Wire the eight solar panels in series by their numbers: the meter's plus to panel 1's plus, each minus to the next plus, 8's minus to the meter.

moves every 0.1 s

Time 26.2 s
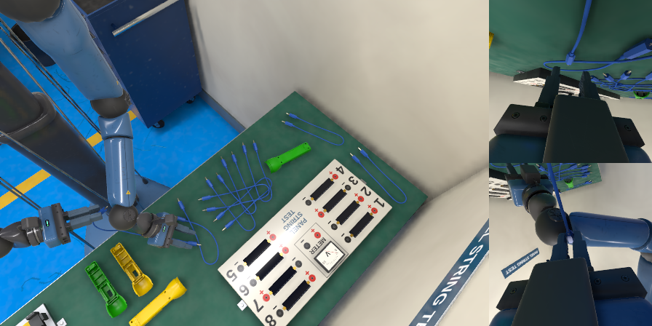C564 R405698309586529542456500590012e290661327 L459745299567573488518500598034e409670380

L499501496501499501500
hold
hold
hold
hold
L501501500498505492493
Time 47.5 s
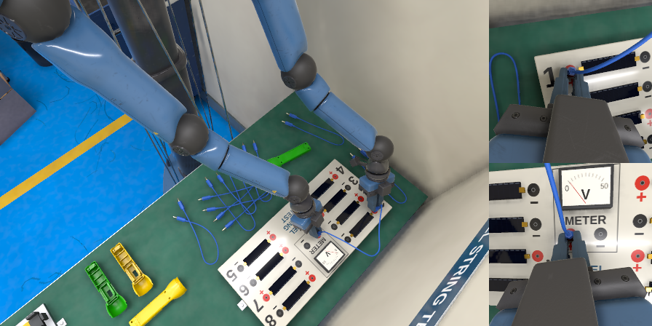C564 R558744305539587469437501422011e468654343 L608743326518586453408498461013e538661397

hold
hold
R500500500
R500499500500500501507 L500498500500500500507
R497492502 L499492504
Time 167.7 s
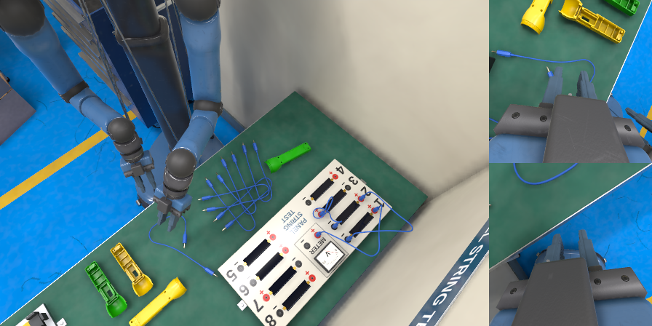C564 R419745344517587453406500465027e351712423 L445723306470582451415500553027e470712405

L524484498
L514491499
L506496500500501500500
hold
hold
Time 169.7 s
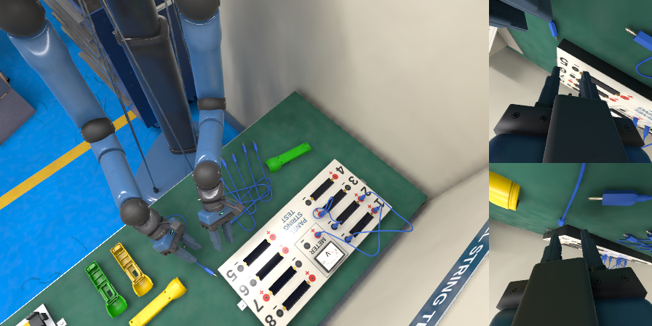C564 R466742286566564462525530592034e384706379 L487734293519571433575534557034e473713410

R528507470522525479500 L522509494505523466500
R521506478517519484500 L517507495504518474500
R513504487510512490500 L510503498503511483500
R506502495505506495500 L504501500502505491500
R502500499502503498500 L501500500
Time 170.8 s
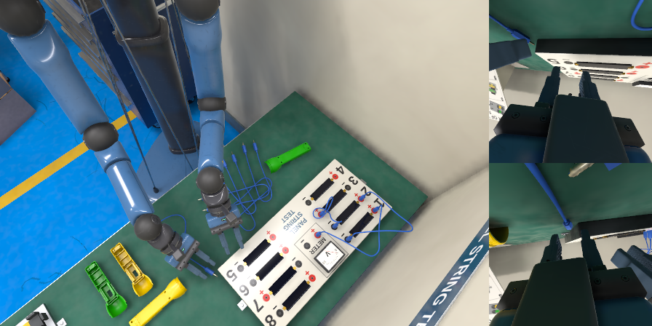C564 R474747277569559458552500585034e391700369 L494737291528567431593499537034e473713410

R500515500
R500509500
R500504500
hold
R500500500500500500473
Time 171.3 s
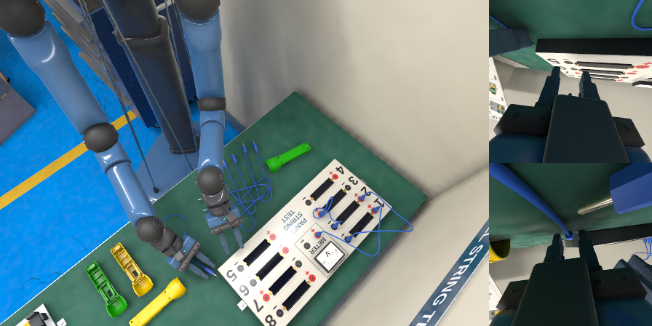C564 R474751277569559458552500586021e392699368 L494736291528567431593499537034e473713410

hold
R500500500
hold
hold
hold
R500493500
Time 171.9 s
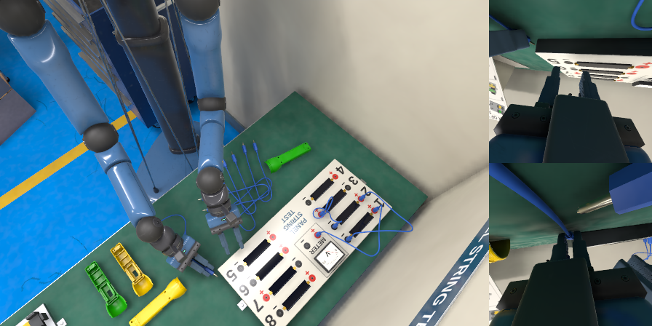C564 R474750277569559458552500586012e392699368 L494737291528567431593499537034e473713410

R499486500 L497500501
R492482500501500501500 L482503504500502500500
R484481501501500502500 L465506507500504500500
R479482502501500502500 L454508509501506501500
R476484502502501503500 L448509511501507501500
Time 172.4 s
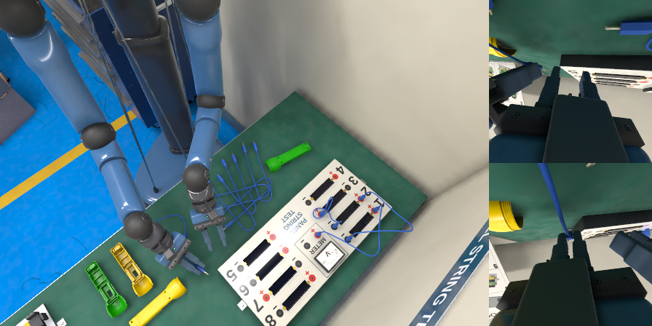C564 R467741277567562459552500585012e388702371 L478740294523568430595500531034e472714413

R474486502502501504500 L446510513501507500500
R475487502502501504500 L448510514500507500500
R479490502502502503500 L456509513499507501500
R484492501502502502500 L466508511499506501500
R490495501501501502500 L479505507499505500500
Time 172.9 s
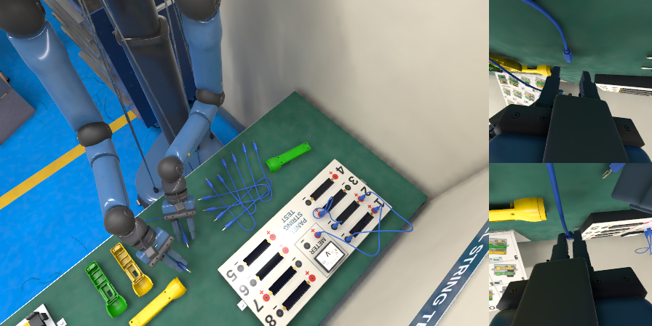C564 R456735278562567459554500584012e384704373 L455744301515567427598500520034e471714419

R496497501 L489502504
R499499500 L496501502
hold
hold
hold
L501501498494497499493
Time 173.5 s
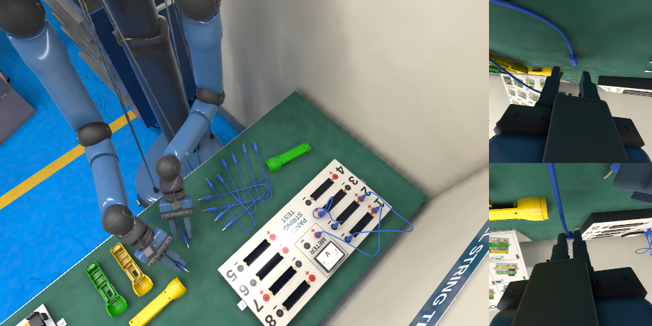C564 R455735278561568460555501584012e383705374 L452745302513567427598500518034e471714420

L501502497489495497500
L501503498487494497500
L501502497487494497500
L501506498492497498500
L500510500
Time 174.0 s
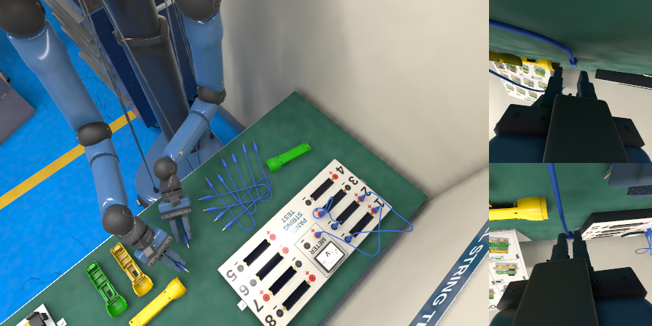C564 R455735279561568459555501584012e383705374 L453747300523550417596500527027e472714422

L500510501
L500507500
L500503500
hold
L500500501500500500473
hold
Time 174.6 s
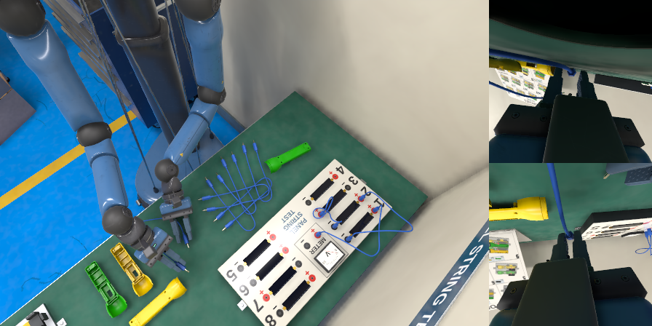C564 R455735278562568459555501584012e383705374 L453750301523550417596500527027e472714422

hold
hold
hold
hold
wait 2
L500492500
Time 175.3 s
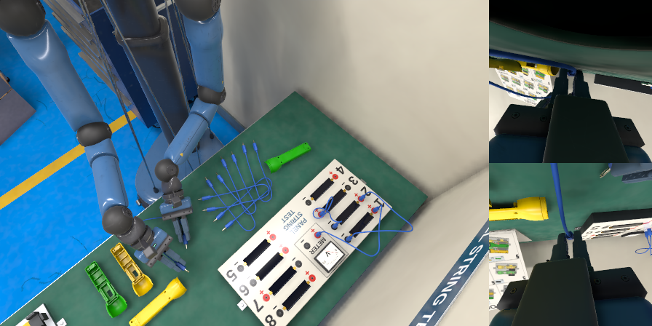C564 R455735278562568459555501584012e383705374 L453750301523550417596500527013e472714422

R500497501499498501500 L502484499500498503500
R501488503492492506500 L507481496501491514500
R502479505485486511500 L512480493503484525500
R502473508481481515500 L514480492504480533500
R502469509479478517500 L514481492504479537500
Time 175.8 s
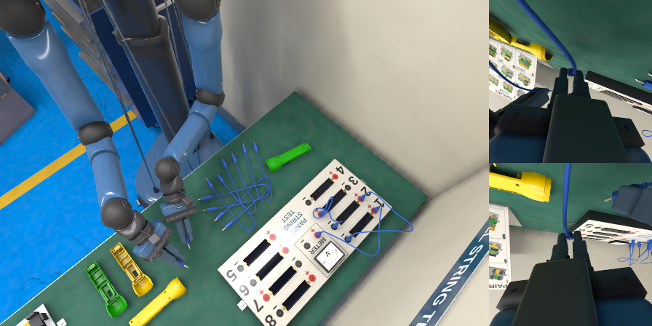C564 R455727281559569458535525590012e384705374 L457741298521561424583530547013e471714418

R503468509478478518500 L514481493504479538500
R504467510477478519500 L515479494504480539500
R505466511476478520500 L514477495505481539500
R506465513475478520500 L513475496506482539500
R506463515474477522500 L513472496506483538500
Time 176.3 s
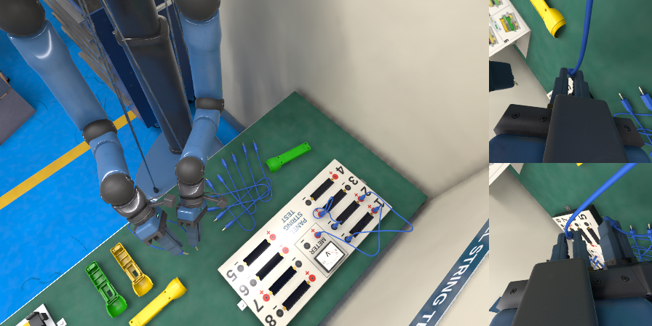C564 R458708287553569450481566572012e388704375 L465729295496575434521565573013e472713408

R506463516474478523500 L513470496507485535500
R506468514477482521500 L510473497507489528500
R505477511483487516500 L507480498506493519500
R503488506491493509500 L503490499504496510500
R501496502 L500497500501499503500
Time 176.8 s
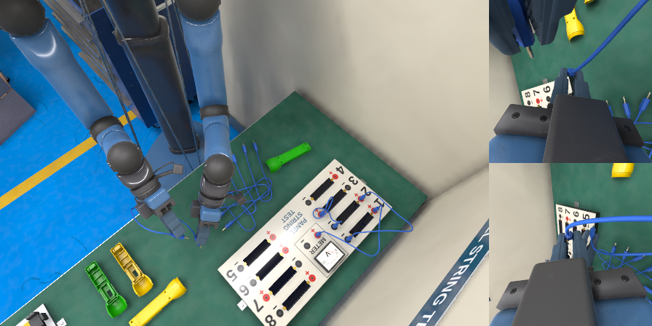C564 R460694293546566440441573535012e393704377 L470717293473575440478556580013e476711398

hold
L500500500
hold
hold
B500500504
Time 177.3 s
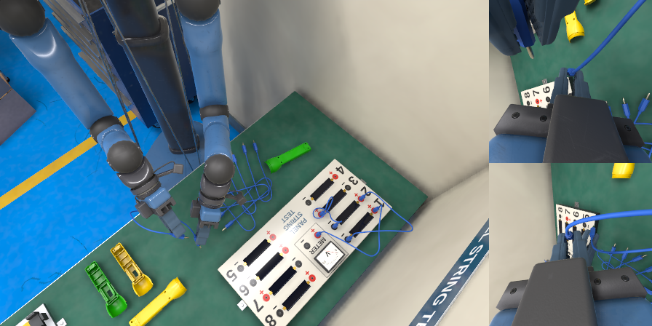C564 R460693293546566440441573535012e393703377 L470717293473575440478556580013e476711398

B501501513
B501503524
B502504535
B502505544
B503506553
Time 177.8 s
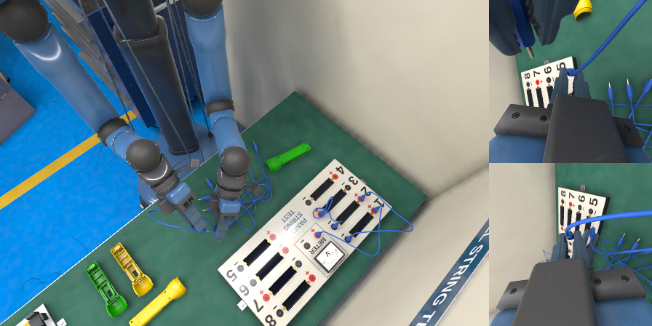C564 R473693297551566445438573530012e401703374 L483717298479575438471556578013e481711404

B503507561
B504507567
B504508572
B504509575
B503509577
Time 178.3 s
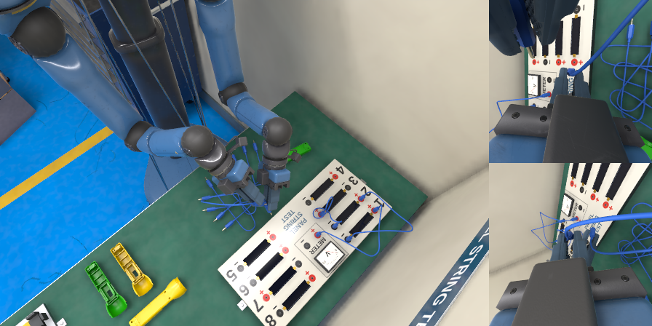C564 R515694317564566461432573511012e422703371 L524717321497575434451556567013e492711421

B503509578
B504508576
B504508573
B503507569
B503507564
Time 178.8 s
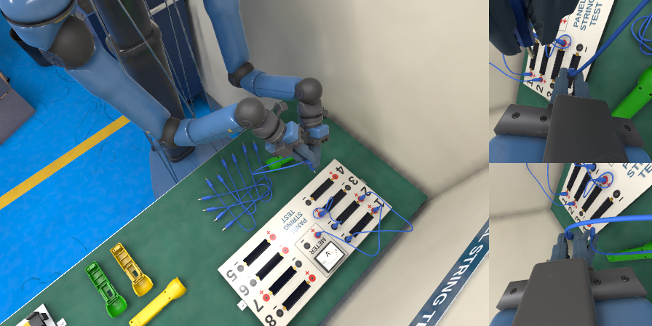C564 R550694349573566481432573492012e445703375 L558717355515575436434556550013e498711442

B503506557
B503506548
B502505539
B502503529
B501501519
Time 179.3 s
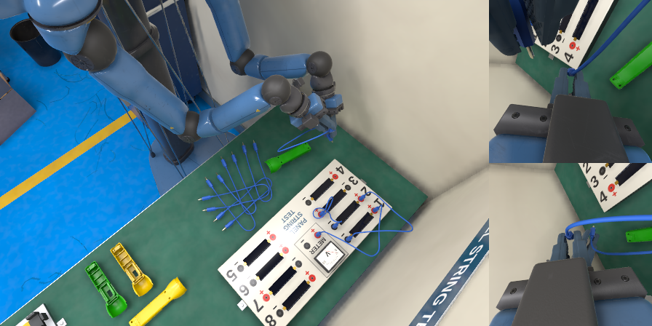C564 R566694373575566493434573480012e459703380 L573717380526575439426556538013e499711455

hold
hold
hold
hold
hold
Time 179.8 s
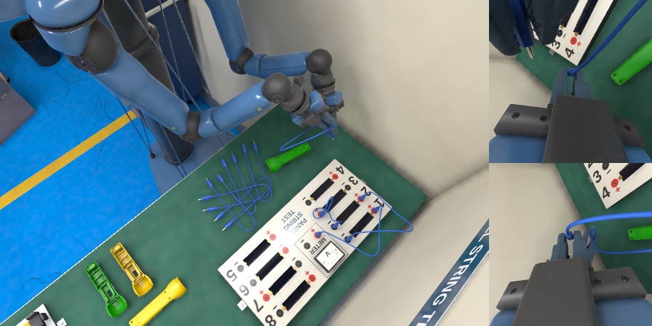C564 R567693374575566495435573479012e459703380 L573717382527575440426556537013e499711456

hold
R495503491492499504500 L507496492500500506500
R489507480484498509500 L516492483501499512500
R485511470478497514500 L524489475503498518500
R482515464475496518500 L528487469504497523500
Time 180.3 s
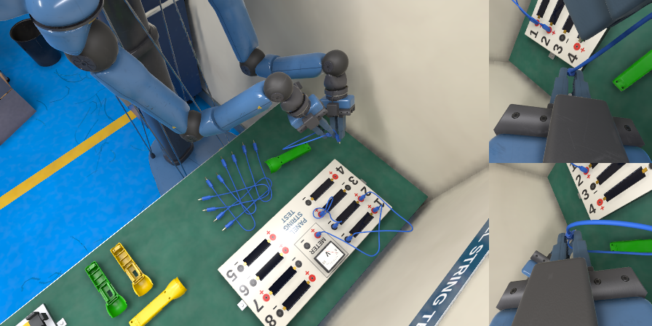C564 R563696367567572482427558463012e460703380 L579714375515580442417542537013e512705448

R480515463475496521500 L529485468505496524500
R479514464476496522500 L526485470506495522500
R480512468480497521500 L520491472506495518500
R483510474485498518500 L514501474506495513500
R489506482490498513500 L507517476504496508500
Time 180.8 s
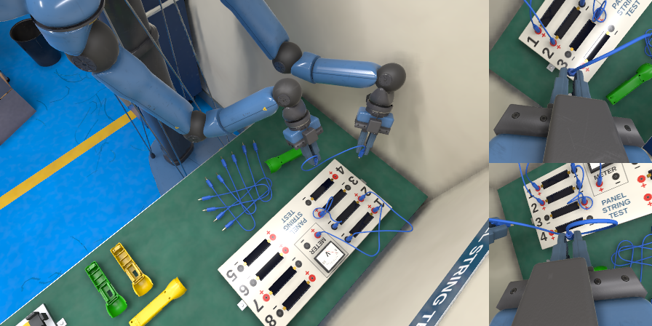C564 R552704349539580455418509444012e463701379 L592709359487586451405504531013e536681431

R494504489494499507500 L502533479501497504500
R497502495498500503500 L498544482500499502500
L495548484500500500500
R500499501500500500500 L495543486
L496535490
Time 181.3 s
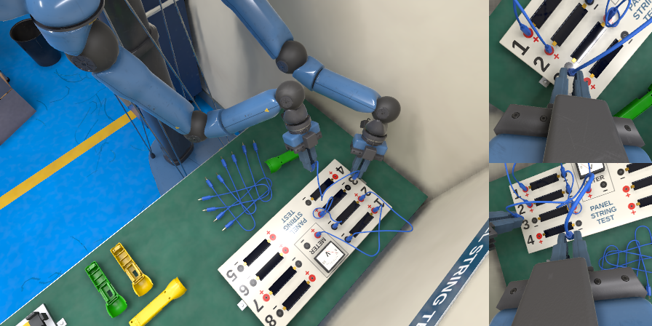C564 R551705346534581452418500443012e464701379 L591730349484586452404499529013e537676425

L497522495
L498511497
L499504499
hold
hold
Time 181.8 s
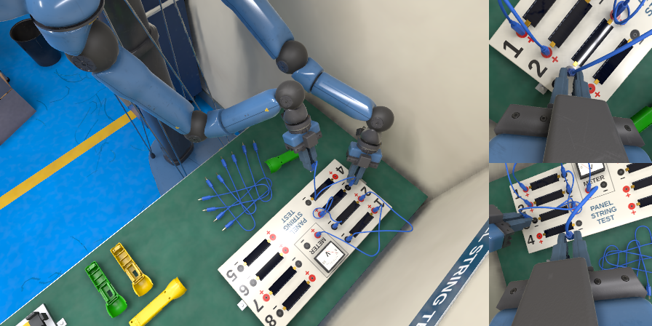C564 R551705346534581452418500443012e464701379 L591737347485586452404500529013e537675424

hold
L499503500
L499507499
L499507499
L500506500
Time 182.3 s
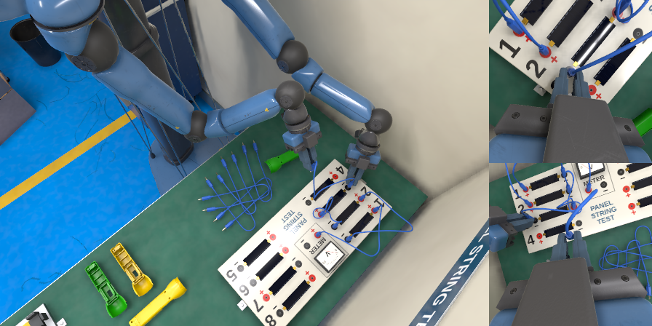C564 R551705346534581452418500443012e464701379 L590739347485586452404500529013e537674423

L500507500
L499507500501500500500
hold
L499503500
hold
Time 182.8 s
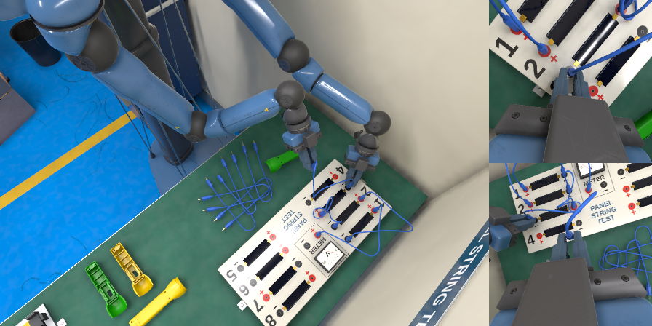C564 R551705346534581452418500443012e464701379 L590741347485587453404500529013e538673423

hold
L499506500
L499510501
L500511501
L500512501
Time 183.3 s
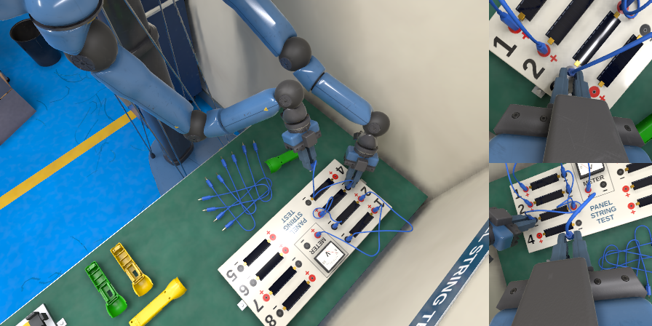C564 R550704346534580452418500443012e464701379 L591743347485586452404500529013e539670422

L499510501502499500500
L498510501
hold
L498510500
hold
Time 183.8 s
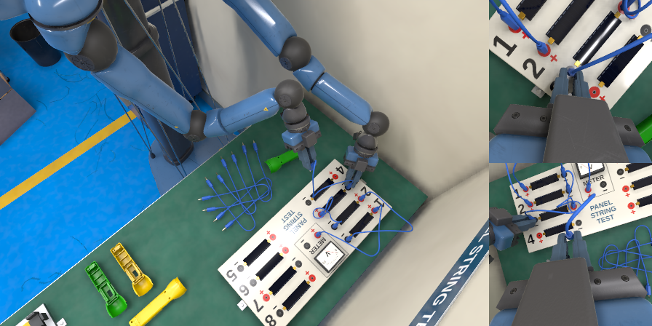C564 R550704346534580451418500443012e464701379 L591743347485586452404500529013e539670422

L499509501
L499505500
L499500500501500501500
L499499500
L499499500500500500500
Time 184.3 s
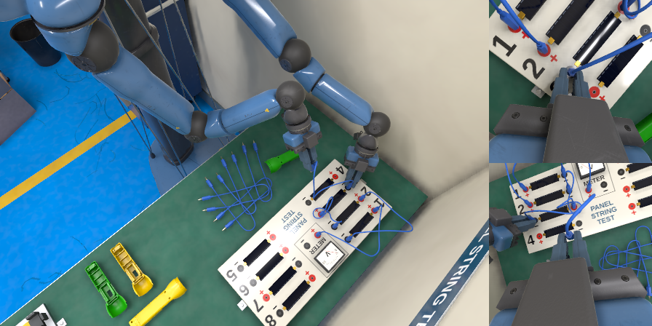C564 R551705346534581452418500443012e464701379 L591743347485586452404499529013e539672422

hold
hold
L499499500500500500515
hold
hold
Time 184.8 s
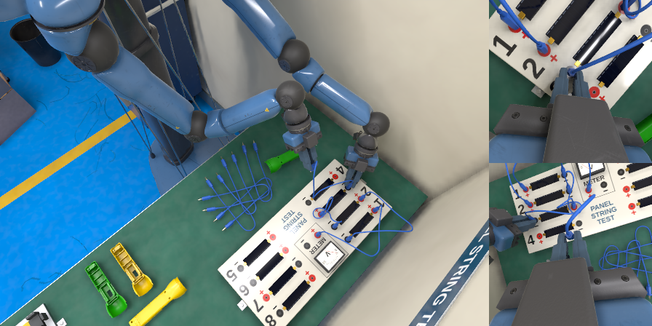C564 R551705346534581452418500443012e464701379 L591743347485587452404500529013e538672423

hold
hold
hold
L501499501
L502492505
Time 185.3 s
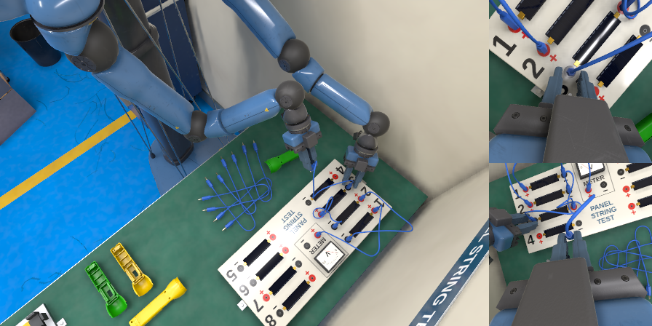C564 R551705346534581452418500443012e464701379 L591742347485587452404499529028e538672423

L503481510
L505468515
R500500502 L506457518
R504502508501500500500 L506450518500499501500
R510505517502500500500 L506448514501497501500
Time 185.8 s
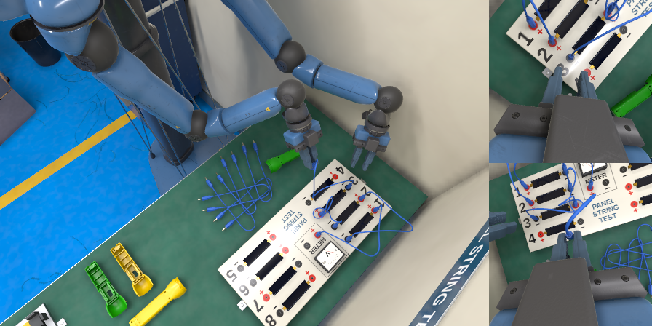C564 R552706348534581452418501443012e464701379 L594721355486587452404499527028e537679429

R520511527504500500500 L507447507501494501500
R529517534505500500500 L508447502501491501500
R534526531504501500500 L508446499500489501500
R537534522502502499500 L507444497500487500500
R537541508498502499500 L506445497500487499500
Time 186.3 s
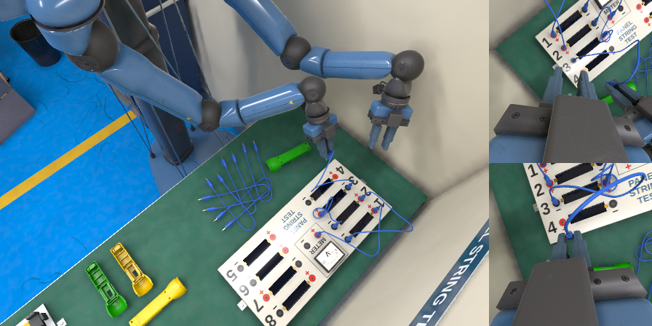C564 R567717362533584456417503445012e473695384 L597694356494587451400498510028e540674427

R533544495495501500500 L505450497500487499500
R524538488495500500500 L503466497499491499500
R516529486497499499500 L501483498499495500500
R509518489 L501493500500498500500
R503509494
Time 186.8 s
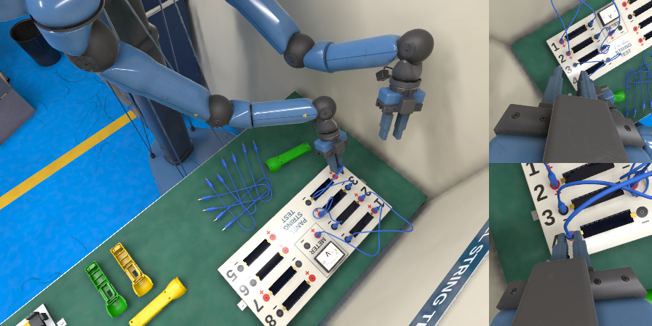C564 R580736357532581451417500445012e480688384 L599678355502587450400500495028e542669424

R501503497
hold
hold
hold
R499503500499501500500
R499506500
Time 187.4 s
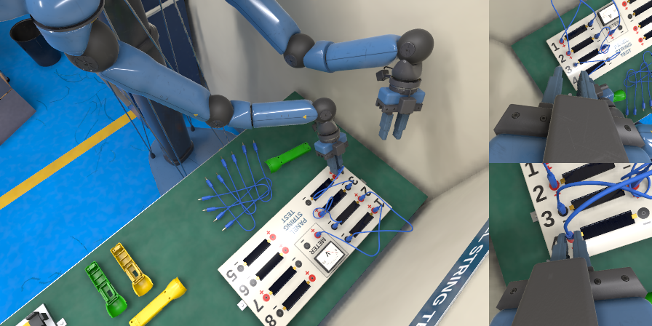C564 R580737356532580450416500445012e481688383 L599678355502587450400500495028e542669424

R500506501
R500505501
R500506500
R499507500
hold
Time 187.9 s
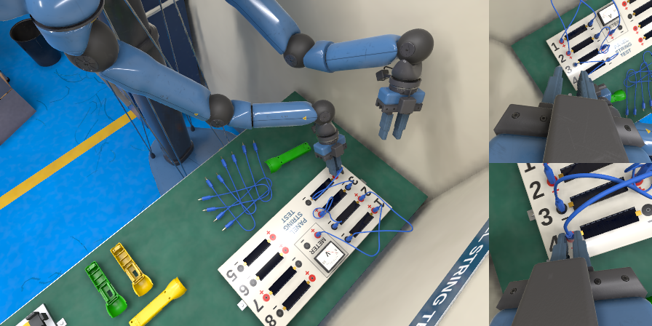C564 R580740357532580449416500446012e481687384 L599678355502587450400500495028e542669424

R499504500501500501500
hold
hold
hold
R499501500
R499502500
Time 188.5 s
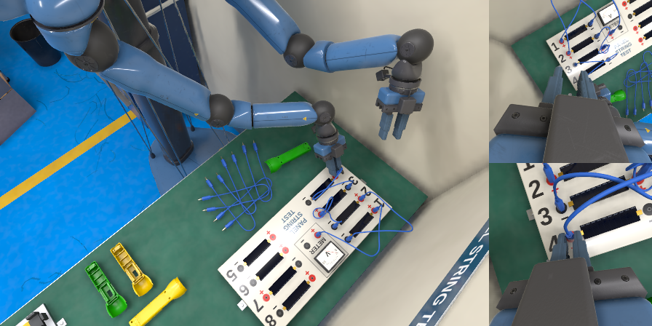C564 R580741356532580450416500446012e481687384 L599678355502587450400500495028e542669424

R499507500
R499511500
R500511501
R500512501
R499511501502500502500
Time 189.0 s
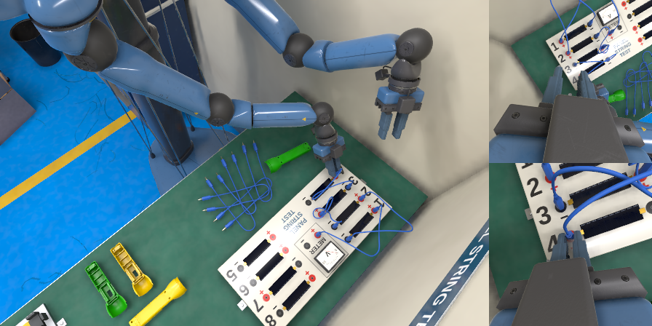C564 R580743357532580449416500446012e482686384 L598678355502587450400500495028e542669424

R498509500
hold
R498509499
hold
R499508500 L501501499
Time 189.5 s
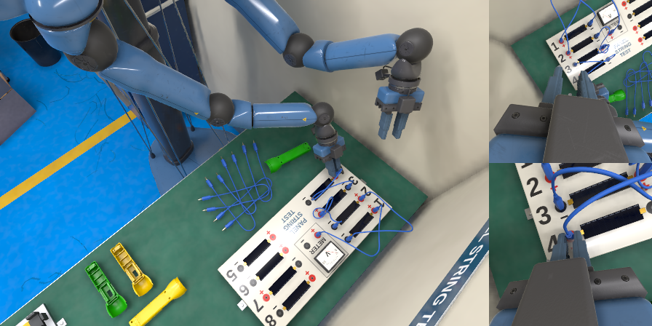C564 R580743357532580449416500446012e482686384 L599678355502587450400500495028e542669424

R499503500501500501500
R499499500500500501500
hold
R499498500500500500500
hold
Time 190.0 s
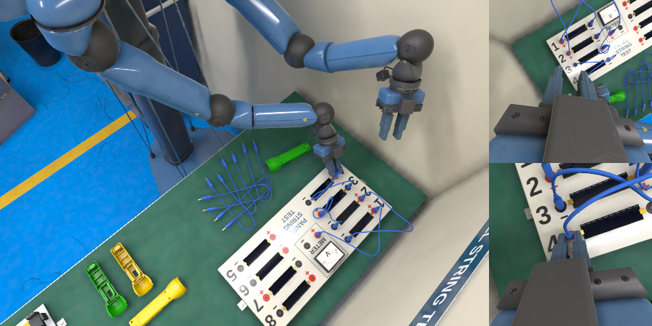C564 R580743357532580450416499446012e481687384 L599678355502587450400500495028e542669424

hold
R499498500500500500515
hold
hold
hold
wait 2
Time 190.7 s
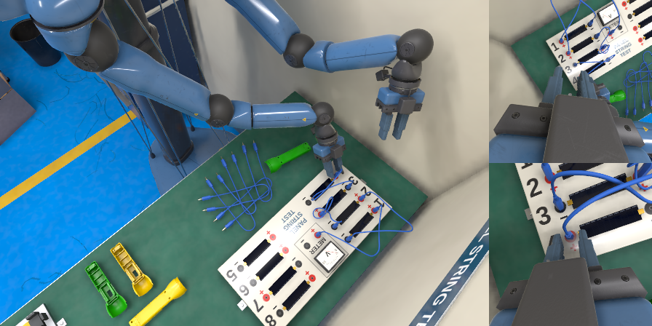C564 R579742356532580450416500446027e481687384 L599678355502587450400500495028e542669424

R499499502 L500500500500500500491
R496491507
R491481511499499500500 L500500501500501499500
R484474512498497500500 L500502504501502496500
R475474509497494499500 L500504507503504492500
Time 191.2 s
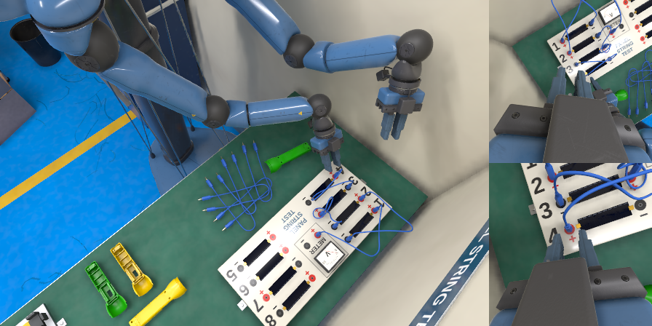C564 R576735360533580449417499444027e476692385 L599679356504587451400502497019e542670424

R466479501497489498500 L499507511506507486500
R459485492496485498500 L499510514508510482500
R455492485495480497500 L499512517509511480500
R453497482493477495500 L500512519511511479500
R452500481486476495500 L500512520512511478500
